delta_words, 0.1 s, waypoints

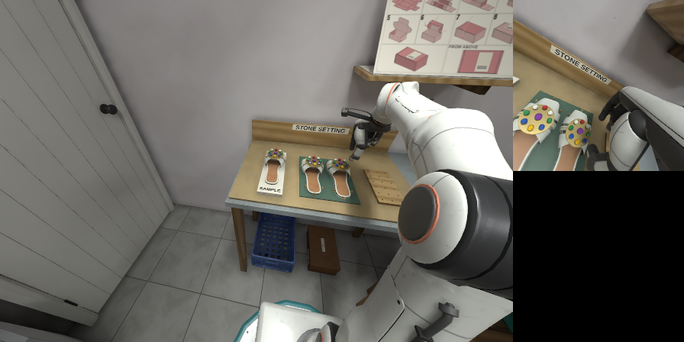R 402 402 602, -1 100 1, 39 0 92, 37, tips 21 26 166, 22 107 167, 9 62 105, -14 57 94, -30 56 84. Base. Camera 1364, 0 64 77, 100 0 0

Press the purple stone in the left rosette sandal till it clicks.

R right 40 up 7 near 12 tipnear 1 cw 8 close 1t500500500i500500500m500500500l500499499 B500500500
